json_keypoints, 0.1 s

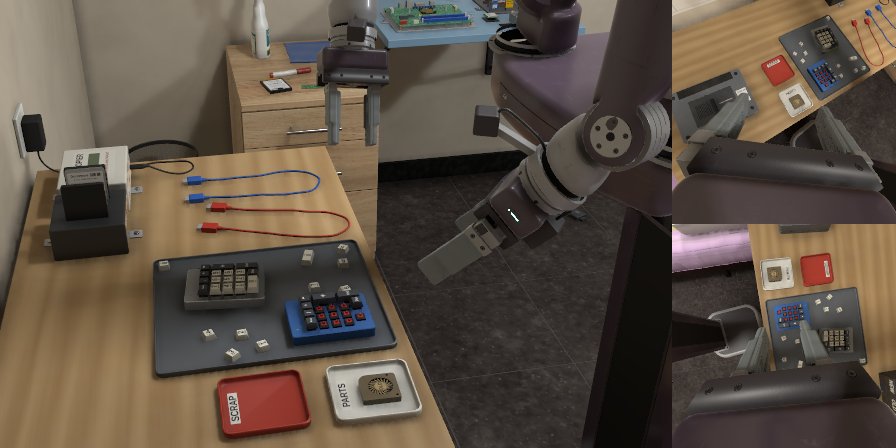R 366 -131 281, 16 49 -86, 99 -10 12, 44. L 367 219 307, 49 -47 -73, -72 -70 -3, 94. Base. Camera 716 924 791, -25 -82 -51, -95 30 0
{"right": {"points": [346.8, -190.3, 383.9, 334.4, -127.9, 277.2, 397.4, -134.6, 285.1]}, "left": {"points": [308.1, 275.3, 394.8, 326.4, 179.2, 304.9, 408.0, 258.7, 308.8]}, "base": [0.0, 0.0, 0.000]}

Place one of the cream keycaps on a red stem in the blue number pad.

{"right": {"points": [373.8, -160.7, 383.9, 370.6, -106.1, 272.4, 429.9, -129.3, 277.6]}, "left": {"points": [308.3, 275.8, 394.6, 326.5, 179.6, 304.8, 408.2, 259.1, 308.6]}, "base": [0.2, 0.0, 0.001]}
